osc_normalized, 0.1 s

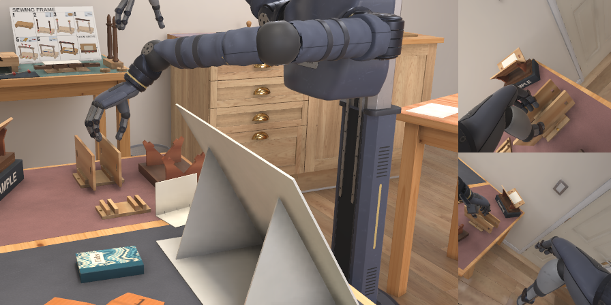R 481 -291 334, 0 0 -100, 100 0 0, 96, tips 15 -12 123, 21 106 124, 4 106 125, -13 107 122, -28 104 102. L 669 -9 109, 6 -1 -100, -97 24 -6, 31, tips 15 -24 124, 21 -69 125, 4 -70 125, -12 -71 122, -27 -73 110. Base. Camera 1068 1366 510, -44 -84 -30, -89 46 2

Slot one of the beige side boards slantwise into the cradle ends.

[0.000, 0.000, 0.000, 0.000, 0.000, 0.000, -1.00, 0.000, 0.000, 0.000, 0.000, 0.000, 0.000, 0.000, 0.000, 0.000, 0.000, 0.000, 0.000, 0.000, 0.000, 0.000, 0.001, 0.000, -0.023, 0.000, 0.000, 0.000, 0.39, 0.003, -0.019, -0.001, 0.000, 0.010, 0.000, 0.000, 0.016, 0.000, 0.000, 0.016, 0.000, 0.000, 0.012, 0.000, 0.000, 0.000, 0.000]
